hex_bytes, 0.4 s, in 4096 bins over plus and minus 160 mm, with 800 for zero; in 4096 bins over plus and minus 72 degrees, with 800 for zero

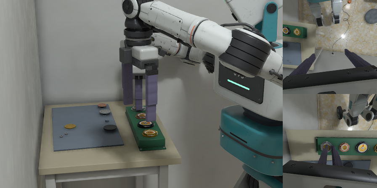R -14 563 1610, 0 100 0, 3 0 -100, 17. L -10 401 1129, 0 100 0, 42 0 -91, 128. Base. Camera 1414, 0 31 95, 100 1 0

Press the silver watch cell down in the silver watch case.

78384C7448028027E4DED800800800800800800000800800800
